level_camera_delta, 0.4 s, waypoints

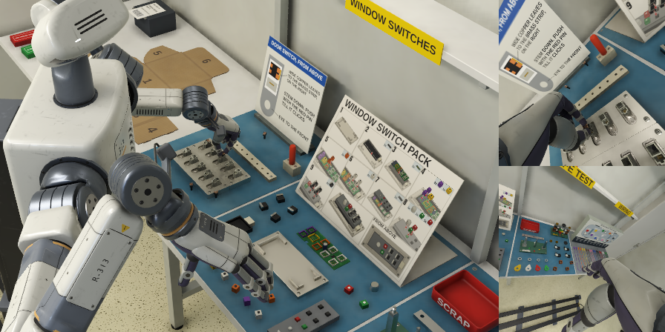R -36 847 782, 0 100 0, 100 0 -5, 96, tips 15 -12 123, 21 106 124, 4 106 125, -13 107 122, -28 104 102. L -73 1344 1736, -14 99 6, -81 -8 -58, 0, tips 15 -37 124, 16 -58 125, 7 -43 71, -9 -40 63, -21 -39 57. Base. Camera 1392, 0 63 78, 100 0 0

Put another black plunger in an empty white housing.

R500500500 L502506500499500498500t501498499i501503499m500500500r500500501l500500500 B500500500
